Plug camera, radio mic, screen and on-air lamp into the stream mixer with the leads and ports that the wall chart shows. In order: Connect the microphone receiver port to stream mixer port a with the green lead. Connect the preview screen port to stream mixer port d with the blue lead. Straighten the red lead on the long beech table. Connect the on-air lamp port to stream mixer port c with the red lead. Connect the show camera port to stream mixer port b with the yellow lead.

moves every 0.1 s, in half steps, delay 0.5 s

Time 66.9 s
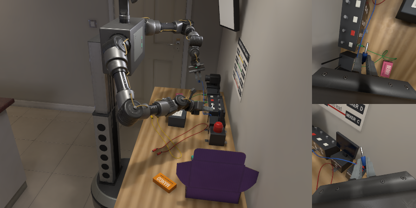C528 R582679568590534526541446427012e472650505 L583684677526596487405528512013e561602743

hold
hold
hold
hold
R497514516502510504500 L502508513498486499500
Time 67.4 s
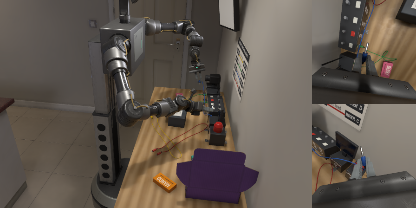C528 R582680567590534526541446426012e472650505 L583684676526596487405527512013e561602743

R496532533505522512500 L508520525497470497500
R490556555510536522500 L510534537497452497500
R487572568514546530500 L512540542494440498500
R481584578520552541500 L507546532493432502500e505508488
R478586578525556548500 L498546514492432506500e512504471
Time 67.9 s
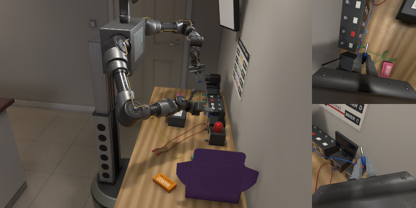C528 R582680567590534526541447426012e472650505 L583685676526596487405527512013e561602743

R475586576528554550500 L491546498491430511500
R475586573530552551500 L488546487488430514500
R475580570530548554500 L487546481487430515500
R473576569530542554500 L485546477486432514500
R479570559527534549500 L482544469488434514500
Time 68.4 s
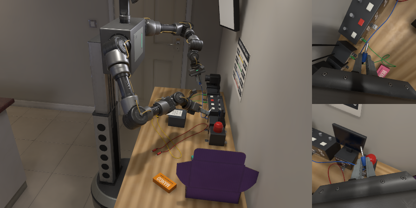C528 R580693580587550504526462412012e477666523 L585693683530595495408528472013e561607744

R491564545520526541500 L480540459488438514500
R509552523512516526500 L476534451491444514500
R519540506 L477530447493452515500e505526454
R515522497 L480524452494462513500e504520459
L484518463494470510500e502516470
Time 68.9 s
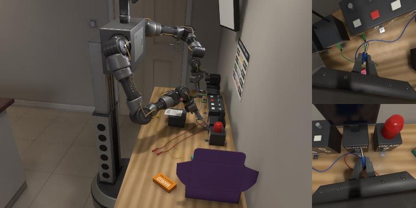C528 R575714597555583491496492400012e481683560 L583704681520598501438514423013e563614736

L488510480495482506500
hold
R502498501
hold
R501500498
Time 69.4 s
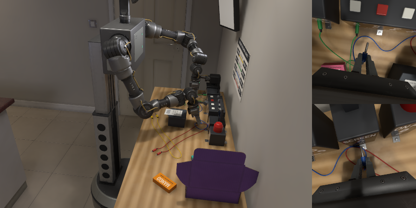C528 R576725603537593494485500401012e484685578 L578712670508600501477502403013e564621725

hold
L500500500
L500500500
hold
R501500498
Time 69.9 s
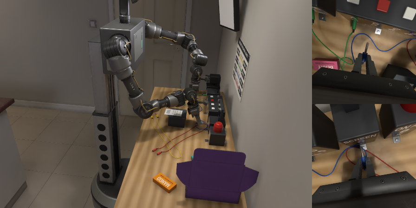C528 R576725603537593494485500401012e484685578 L576714667505600499485500401013e564623723

hold
hold
hold
hold
R501500498
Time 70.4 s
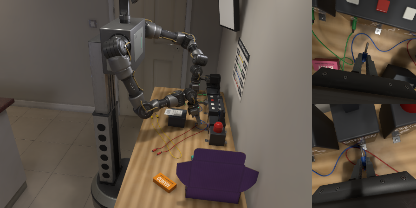C528 R576725603537593494485500401012e484685578 L576714667505600499485500401013e564623723

R504502495501500498500
R507502495
R505502497
R510500498
R511498499
R513498498
R511500499
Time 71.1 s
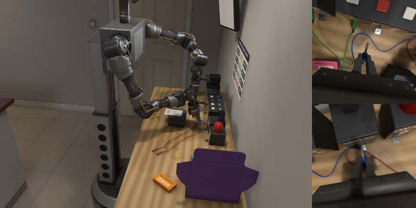C528 R577726602538592494485500401012e484685578 L576714667505600499485500401013e564623723

R510500498
R513498498
R515498497
R513500498
R511500499
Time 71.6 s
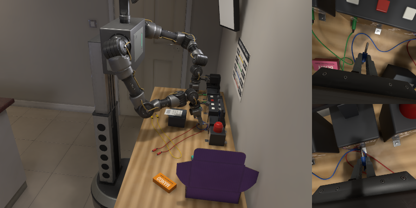C528 R579726602538592494485500401012e486684579 L576714667505600499485500401013e564623723

R513500498
R515500497
R518500497
R515500497
R515500497
